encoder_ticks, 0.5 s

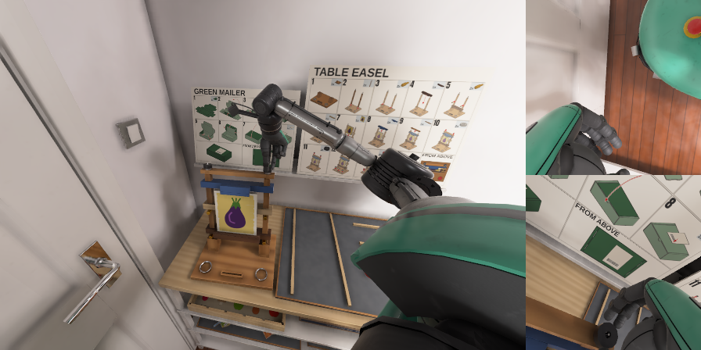R joints 70 61 -49 98 58 -111 75, 484 -370 1164, -17 18 -97, 57 -78 -24, 30, tips 14 24 124, 24 69 125, 6 68 125, -10 42 56, -22 42 51. L joints -12 9 5 33 -2 -25 -4, 4 360 482, -68 16 -72, -73 -9 67, 25, tips 15 -27 124, 21 -67 126, 4 -66 125, -12 -68 122, -27 -70 109. Torso joints 370. Base. Head -36 31. Camera 83 -53 1450, 68 -50 -53, -59 -81 1
2842,2744,1493,3165,2704,783,2906,30,14,24,124,24,69,125,6,68,125,-10,42,56,-22,42,51,1908,2155,2110,2425,2030,1759,2001,25,15,-27,124,21,-67,126,4,-66,125,-12,-68,122,-27,-70,109,370,0,0,2048,1639,2401

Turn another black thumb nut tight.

2788,2820,1543,3192,2809,953,2630,30,14,24,125,24,69,125,6,69,125,-10,41,60,-21,41,54,1907,2155,2110,2427,2030,1759,2001,25,15,-26,124,21,-67,125,4,-66,125,-12,-68,122,-27,-70,109,370,0,0,2048,1640,2401
